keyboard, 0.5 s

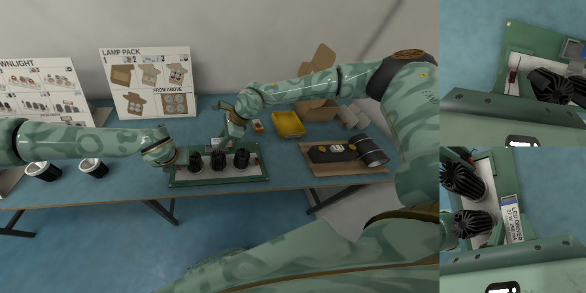R 3 439 365, -45 89 -3, -7 0 100, 31. L -151 461 274, -2 95 31, 100 0 7, 24. Base. Camera 498, 0 79 61, 100 0 0

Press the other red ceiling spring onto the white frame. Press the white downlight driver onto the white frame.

R> x13 L> a1 r24
